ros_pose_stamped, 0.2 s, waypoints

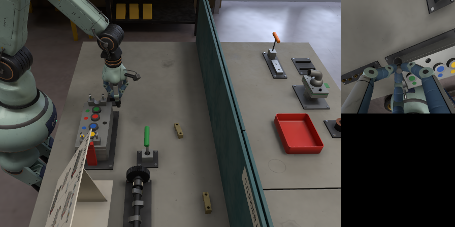R 372 -93 157, 0 1 -100, -82 -58 0, 8, tips 0 -11 146, 13 7 147, -9 6 146. Base. Camera 499 -1082 977, 6 73 -68, 100 -6 3
pose: {position: {x: 0.3717, y: -0.0929, z: 0.1570}, orientation: {x: -0.888, y: 0.459, z: 0.004, w: 0.004}}
gripper: {position: 0.0079}
thumb: {thumb_x: 0.0000, thumb_y: -0.0105, thumb_z: 0.1462}
index: {index_x: 0.0127, index_y: 0.0073, index_z: 0.1469}
middle: {middle_x: -0.0088, middle_y: 0.0060, middle_z: 0.1465}
base: {forward: 0.0000, left: 0.0000, turn_left: 0.000}

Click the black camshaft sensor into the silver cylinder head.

pose: {position: {x: 0.3508, y: -0.1393, z: 0.1650}, orientation: {x: -0.865, y: 0.501, z: 0.002, w: -0.002}}
gripper: {position: 0.0149}
thumb: {thumb_x: 0.0000, thumb_y: 0.0101, thumb_z: 0.1334}
index: {index_x: -0.0154, index_y: -0.0086, index_z: 0.1259}
middle: {middle_x: 0.0160, middle_y: -0.0092, middle_z: 0.1265}
